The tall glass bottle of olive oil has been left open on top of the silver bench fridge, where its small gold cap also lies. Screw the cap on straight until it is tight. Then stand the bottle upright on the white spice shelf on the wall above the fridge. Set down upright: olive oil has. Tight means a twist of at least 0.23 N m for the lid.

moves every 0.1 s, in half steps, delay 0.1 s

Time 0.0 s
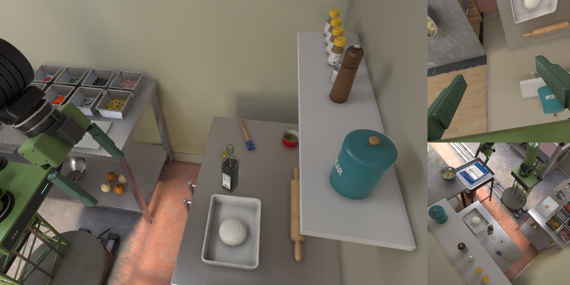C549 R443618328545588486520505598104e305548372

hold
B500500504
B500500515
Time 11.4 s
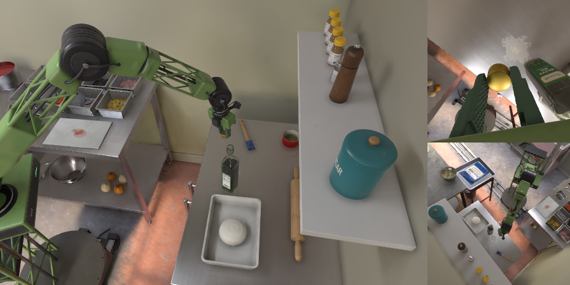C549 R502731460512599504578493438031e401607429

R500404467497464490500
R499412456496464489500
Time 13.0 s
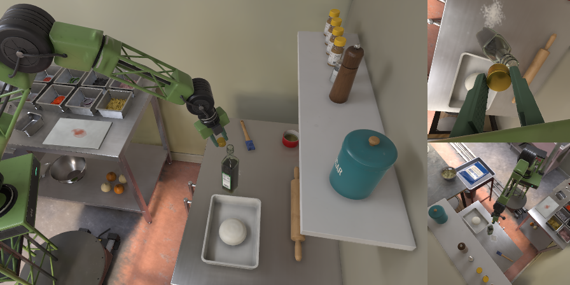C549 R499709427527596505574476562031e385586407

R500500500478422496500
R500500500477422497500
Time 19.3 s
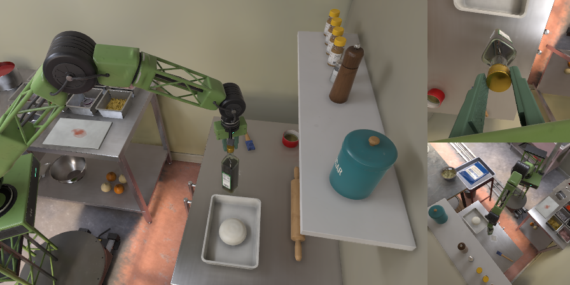C549 R506719428500600500401500490031e404606410

R502536501500562500500
R500536500499562502500
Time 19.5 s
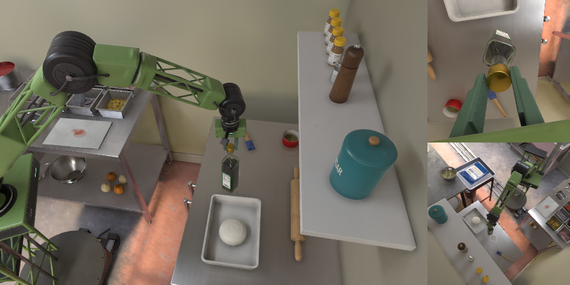C549 R506720428501600500401501512031e404605410

R500536500500556503500
R502532501500548503500
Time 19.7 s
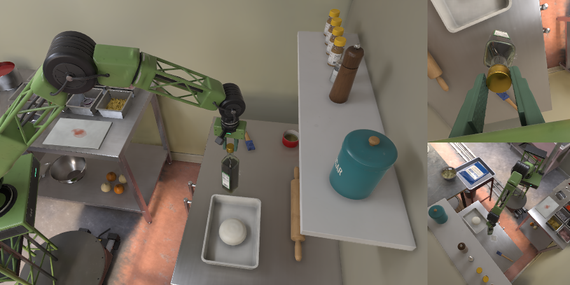C549 R506720428500600500407500537031e404606410

R503522500499532502500
R500508500
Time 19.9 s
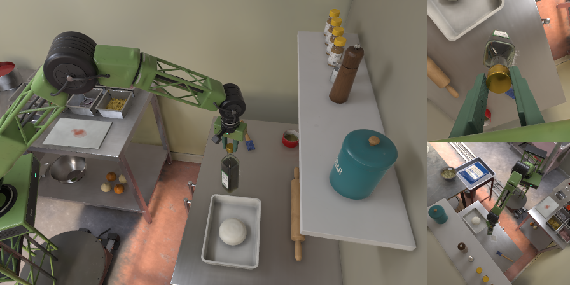C549 R507720428500600500411500545031e405606411

R500504500500504500500
R500502500
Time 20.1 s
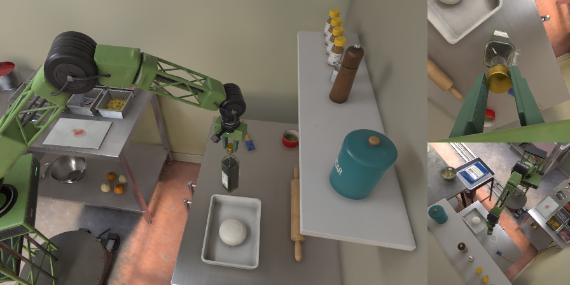C549 R506720428500600500411500546031e404606410

hold
hold
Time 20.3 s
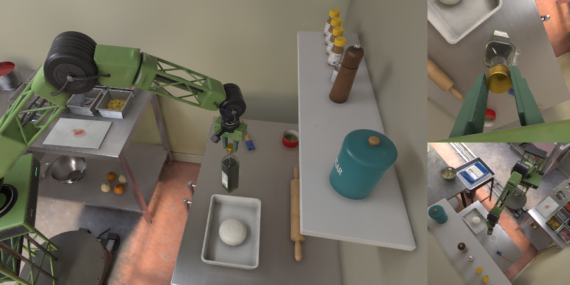C549 R506720428500600500411500546031e404606410

R500520500500508500500
R500536500500518500500
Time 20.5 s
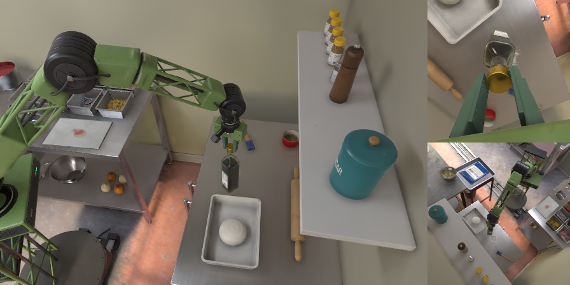C549 R506720428500600500412500548031e404606410

R501538498499534502500
R501538498499546502500
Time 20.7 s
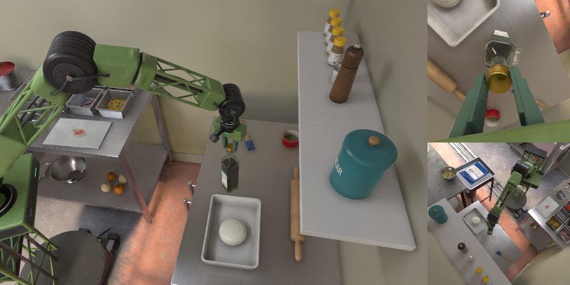C549 R506720428501600500418500557031e405606411

R500538500499552502500
R500536500500554503500
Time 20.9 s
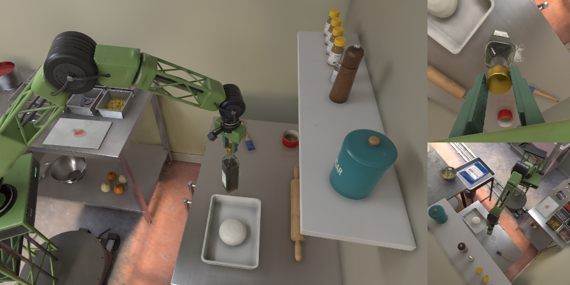C549 R506721428501600500430501571031e405606411

R502534501500556503500
R503532500499552502500
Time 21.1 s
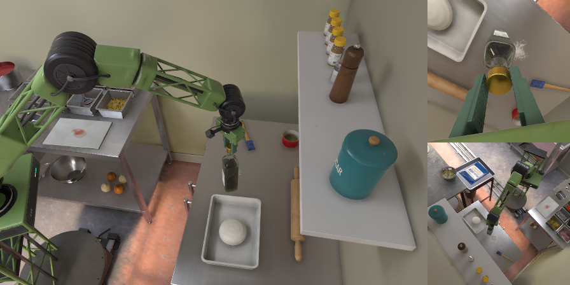C549 R507721428501600500446500584031e405606410

R500520500499532502500
R500508500
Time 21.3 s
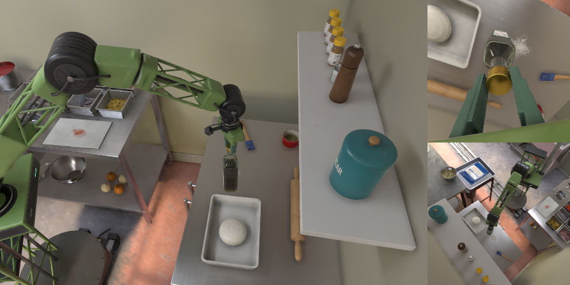C549 R507721428500600500458500591031e405606411

R500504500
hold
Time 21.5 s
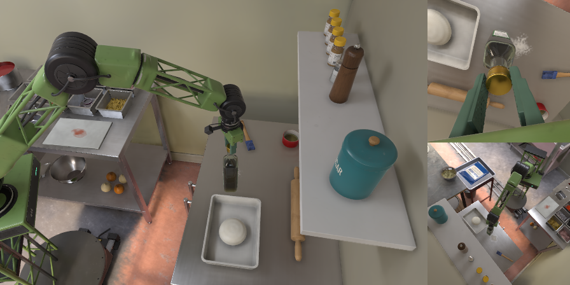C549 R507721428500600500458500591031e405606411

hold
R500502500500502500534
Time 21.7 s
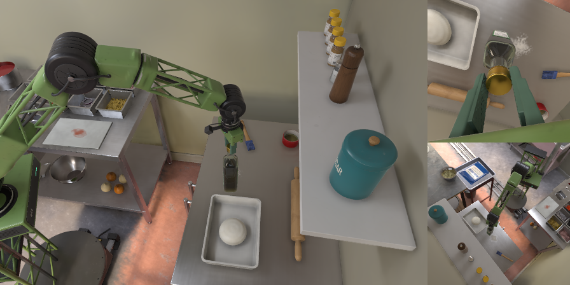C549 R507721428500600500458500591031e405606411

R500500500500496500500
R498498499499466502500
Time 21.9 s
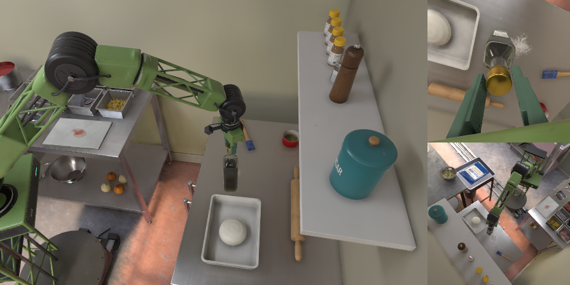C549 R507721428501600500457500590047e404606411

R500500500499436502500
R500502500500422500500
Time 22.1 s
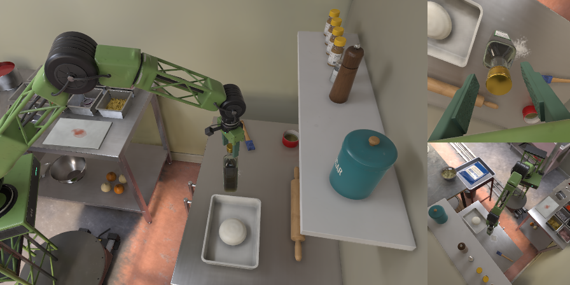C549 R506721428500600500438500578065e405606411

R500500500500418500500
R500498500500418500500
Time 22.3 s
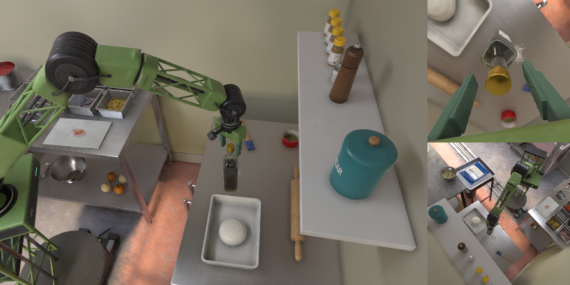C549 R506721428500600500413500549065e404606411

R500500500500418500500
R500502500500420500500
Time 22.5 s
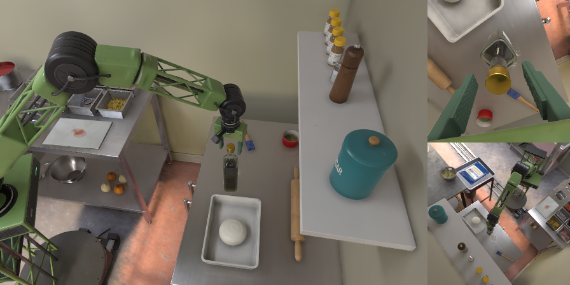C549 R507721428500600500404500528065e404606411

R500500500500420500500
R500502500500418500500
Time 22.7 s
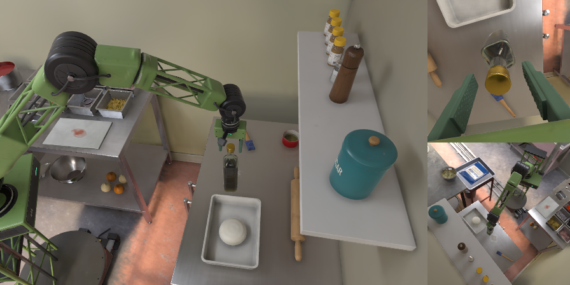C549 R507721428500600500400500498065e404606411

R500502500500418500500
R500500500500420500500
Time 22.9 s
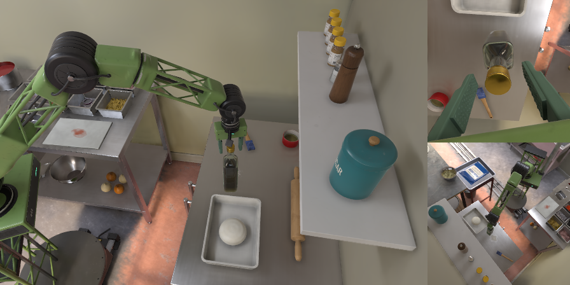C549 R506721428500600500405500468065e404606411

R500500500500420500500
R500500500499418502500
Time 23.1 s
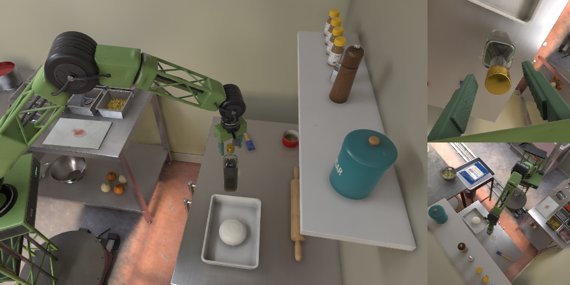C549 R506721428500600500424500435065e404606411

R500500500499418502500
R500502500500420500500
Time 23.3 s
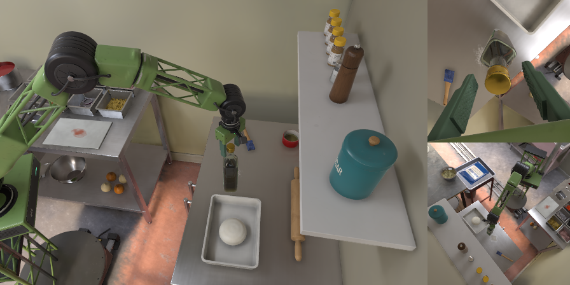C549 R507721428500600500441500419065e405606411

R501500498502420501500
R500500500500418500500
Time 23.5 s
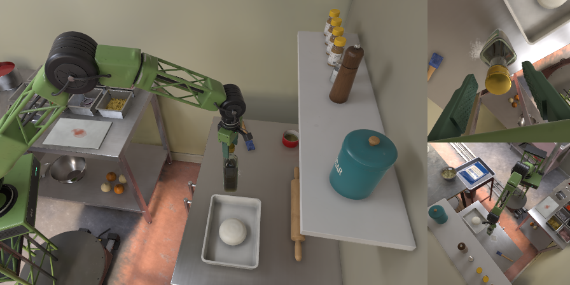C549 R506721428500600500467500405065e405606410

R502504501499434494500
R502508501502464484500
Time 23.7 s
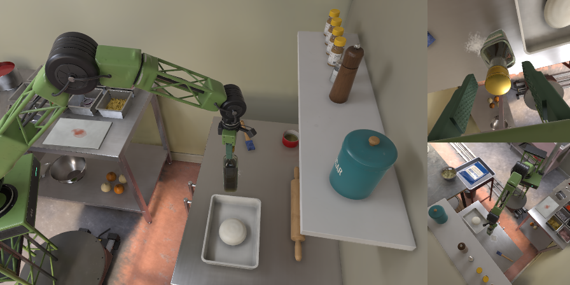C549 R507721428502600500493500400065e404605411

R506512499505486474500
R507516501505492468500
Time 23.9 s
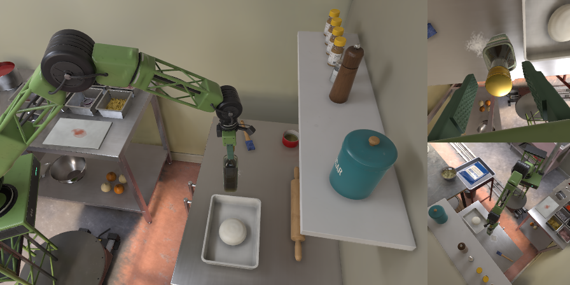C549 R507723428511599502499502400065e402602410

R508516503504490465500
R508516503504490462500
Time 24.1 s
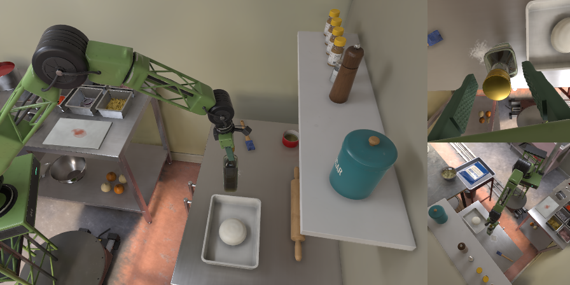C549 R508725428523597504504503400065e399599410

R507514501504492462500
R506514502503492464500
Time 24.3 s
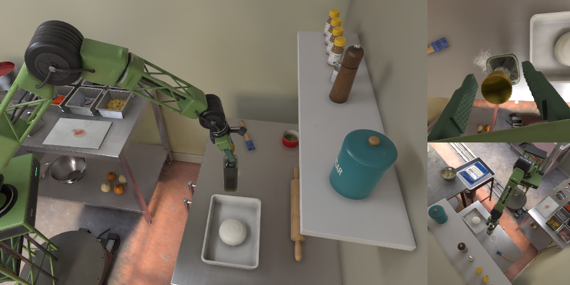C549 R509726428536593506507504400065e396596409

R509514502501490463500
R507512501501490463500
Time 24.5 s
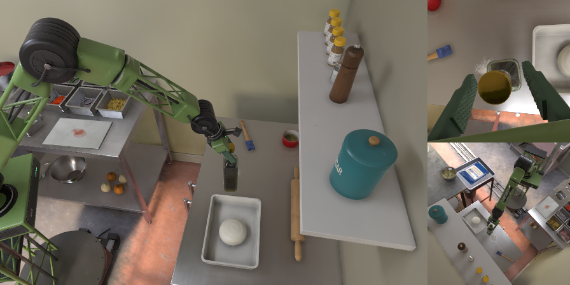C549 R510728429548587508511503401065e395595409

R504510501501492466500
R504512501501494470500
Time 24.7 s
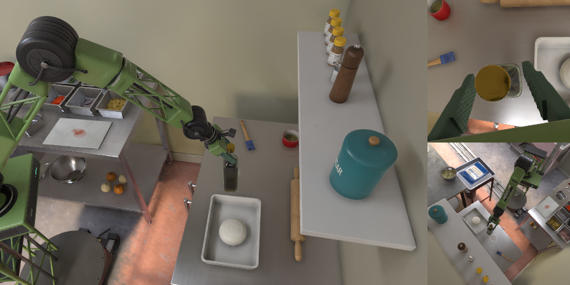C549 R510729429561579510515501401065e394595409

R502506501500496480500
hold
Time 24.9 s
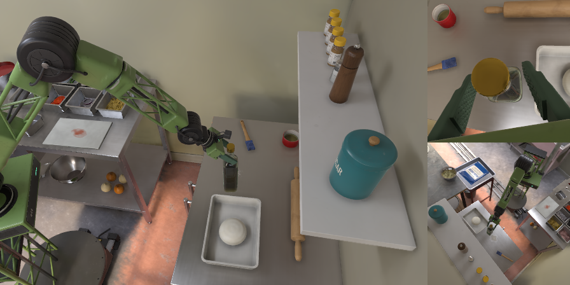C549 R510730429565575511516500401065e394595409

R503500500500500497500
hold
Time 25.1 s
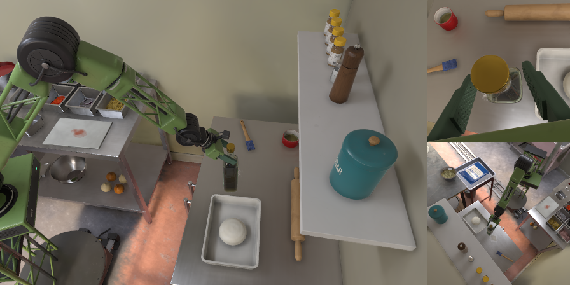C549 R511730429566574511517500401065e395595409

R500502500500500500460
R498500499500500500460
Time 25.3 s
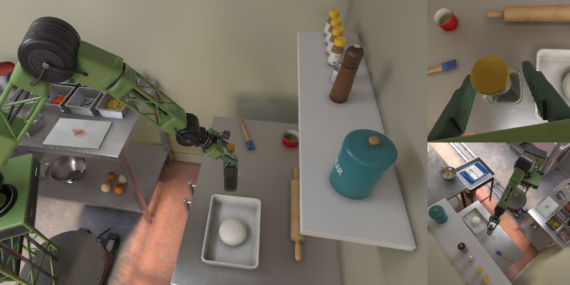C549 R511730429566574511517500401062e395595409

R500500500500500500460
R500500500500500500460
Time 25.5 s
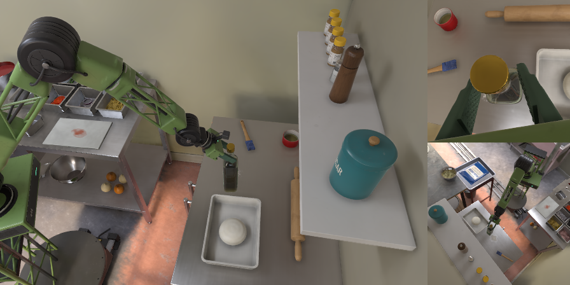C549 R511730429566574511517500401037e395595409

R500500500500500500463
hold
